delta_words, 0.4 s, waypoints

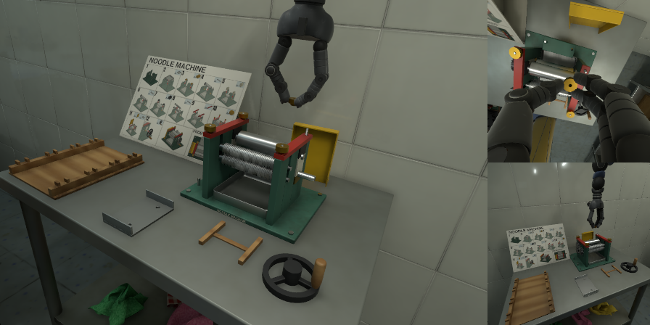R 121 131 658, -1 100 1, 94 1 -33, 13, tips 0 -19 176, 15 17 178, -15 15 178. Camera 1193, 4 42 91, 100 -8 0

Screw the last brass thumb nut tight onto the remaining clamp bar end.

R right 37 down 25 near 21 ccw 17 close 13t500509497i500491497m500493498
